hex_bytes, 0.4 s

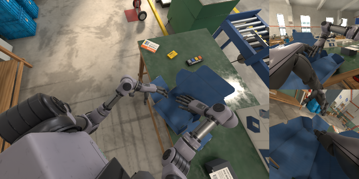R 355 704 120, 0 100 0, -65 0 76, 29, tips 56 104 74, 30 143 97, 5 153 102, -20 144 97, -44 122 85. L 135 638 174, 45 72 -53, -89 37 -26, 96, tips 15 24 117, 27 -118 117, 5 -119 118, -17 -118 114, -42 -111 97. Base. Camera 1597, 0 93 36, 100 0 0

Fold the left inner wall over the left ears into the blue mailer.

800800800800800800B278008008008008008008008008008008008008008008008008008008008008000008008008008008008008008008008008008007F77F97F07C27D7723
